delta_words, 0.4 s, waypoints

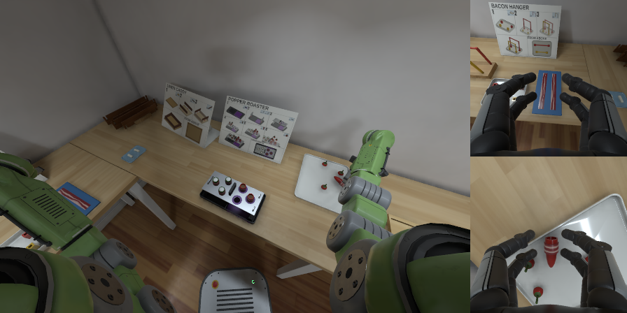R 584 675 411, 9 99 -14, -83 0 -56, 41, tips 19 -29 147, 18 29 147, -18 28 147, -18 -29 147. L -700 427 267, -76 58 31, 38 0 93, 40, tips 18 28 147, 18 -28 147, -18 -28 147, -18 28 147. Base. Camera 741, 0 76 65, 100 0 0

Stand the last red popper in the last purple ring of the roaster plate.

R left 5 down 38 near 3 cw 1 close 1t500500500i500500500m500500500r500500500 L right 0 tipaway 0 open 1t500501500i500500500m500500500r500500500 B500500500
